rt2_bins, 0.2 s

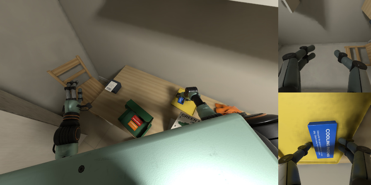R 452 -542 24, 22 -20 -96, 68 74 0, 73, tips 0 -46 145, 12 44 146, -12 45 146. L 470 235 451, 100 -7 4, 4 10 -99, 50, tips 0 34 146, 12 -33 146, -12 -33 146. Base. Camera 118 -16 858, 51 -12 -85, -23 -97 0

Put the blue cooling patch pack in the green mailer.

0 128 128 128 128 128 128 128 128 131 128 128 123 128 128 124 128 128 128 128 128 128 128 153 128 128 128 128 128 128 128 128 128 128 128 128
